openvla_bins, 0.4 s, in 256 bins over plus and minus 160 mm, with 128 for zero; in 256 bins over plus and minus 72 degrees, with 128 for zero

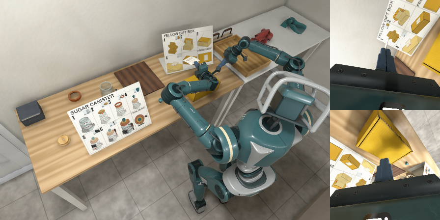R 368 -294 1356, -49 50 72, 0 82 -57, 0. L 192 -288 1269, -32 -69 65, 13 64 75, 0. Base. Camera 1159, 7 -57 -82

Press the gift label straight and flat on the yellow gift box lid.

102 103 154 128 128 128 1 162 157 173 126 125 131 0 128 128 128
